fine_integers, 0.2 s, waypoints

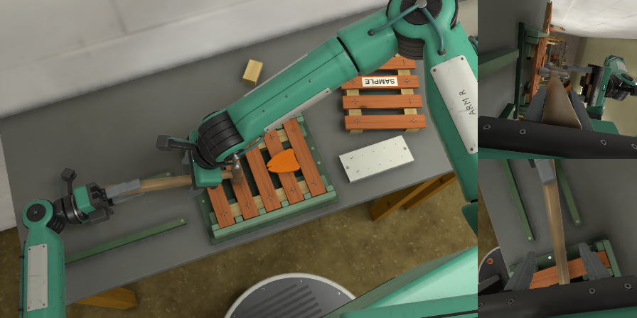R 512 88 123, 11 36 -93, 96 -29 0, 65. L 551 202 94, -13 -99 2, 2 2 100, 32. Base. Camera 198 132 1060, 30 -16 -94, -45 -89 0
51218,8840,12344,-23135,-17104,-4492,6463,55109,20179,9371,15476,-863,-1127,3175,0,0,0

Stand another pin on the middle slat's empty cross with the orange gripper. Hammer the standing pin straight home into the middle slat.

51425,9754,9895,-23110,-17101,-4553,6462,55083,20129,9526,15234,-816,-1171,33,-2,0,1
